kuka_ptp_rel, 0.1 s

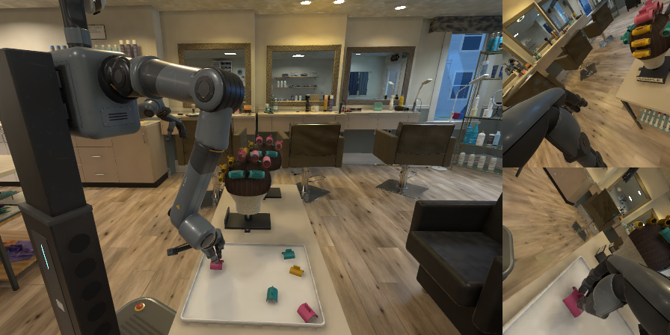R joints -3 89 -94 112 90 48 -55, 138 -407 42, 25 -14 -96, 78 61 12, 2, tips 17 36 124, 24 56 125, 6 53 125, -13 40 66. L joints 24 47 -42 131 20 -88 62, 506 128 333, 0 0 -100, -100 0 0, 96, tips 17 13 122, 29 -106 123, 6 -107 125, -18 -107 121. Torso joints 780. Base. Camera -381 -857 568, 82 49 -30, 51 -86 -1

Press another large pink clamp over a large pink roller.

R: PTP_REL {A1 -0.01, A2 2.16, A3 -0.32, A4 1.39, A5 -3.86, A6 0.36, A7 2.28}
R: GRIP(0.0)
R: SET_thumb({thumb_x 1.2, thumb_y 6.7, thumb_z -1.8})
R: SET_middle({middle_x 0.0, middle_y -3.5, middle_z -2.0})
R: SET_ring({ring_x 0.0, ring_y 0.5, ring_z -1.1})
